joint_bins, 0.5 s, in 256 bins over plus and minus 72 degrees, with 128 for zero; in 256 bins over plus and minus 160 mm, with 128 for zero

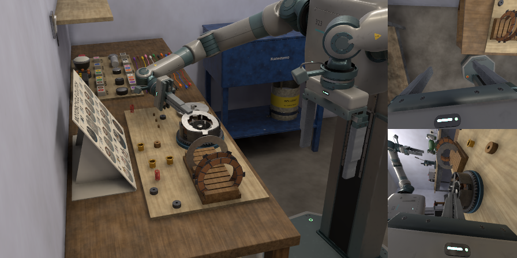R joints 40 58 -53 80 -39 91 -12, 486 -294 900, -33 91 -26, 9 -25 -96, 2. L joints -26 121 27 124 112 -73 45, 455 391 1081, 0 0 -100, 0 -100 0, 128. Torso joints 716. Base. Camera 1021 976 1552, -36 -81 -46, -91 41 -2

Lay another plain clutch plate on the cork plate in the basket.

128 128 128 127 128 129 128 17 128 128 128 128 128 128 128 255 128 128 128 128
